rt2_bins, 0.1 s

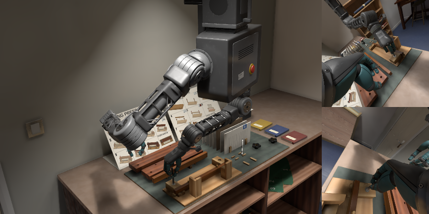R 180 191 112, 3 1 -100, 62 79 2, 0, tips 16 40 125, 24 55 125, 6 55 126, -10 42 58. L 361 245 203, 0 0 -100, 59 81 0, 27, tips 15 -25 125, 24 -67 125, 6 -68 125, -10 -40 66. Base. Camera -661 1316 1059, 57 -72 -39, -80 -60 -6

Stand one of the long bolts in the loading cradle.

0 128 128 128 128 128 128 254 127 127 128 128 128 128 128 129 128 128 128 128 128 128 128 128 128 128 183 128 128 128 128 128 128 128 128 128 128 128 128 128 128 128
